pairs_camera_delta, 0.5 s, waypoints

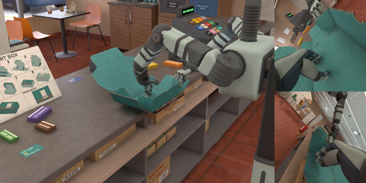R 236 -31 1800, -32 95 4, -64 -18 -75, 0, tips 10 37 103, 19 40 105, 3 43 106, -11 42 102. L 59 23 1728, 1 91 41, -30 39 -87, 42, tips 13 -15 104, 18 -69 106, 3 -72 105, -10 -71 102. Base. Camera 1654, -2 -92 -39

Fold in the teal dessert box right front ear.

R: position x=-57 y=+21 z=-43 rotation rx=+0.1 ry=+0.2 rz=+0.1 thumb thumb_x=+0 thumb_y=+2 thumb_z=-1 index index_x=+1 index_y=+2 index_z=+0 middle middle_x=+0 middle_y=-2 middle_z=-1 ring ring_x=+0 ring_y=+1 ring_z=+0 | L: position x=-1 y=+14 z=+1 rotation rx=-0.9 ry=+0.1 rz=-0.2 grip=+28 thumb thumb_x=-1 thumb_y=+26 thumb_z=-2 index index_x=+0 index_y=-2 index_z=+0 middle middle_x=+0 middle_y=-3 middle_z=+0 ring ring_x=+0 ring_y=+0 ring_z=+0 | base forward=+0 left=+0 turn_left=+0.0
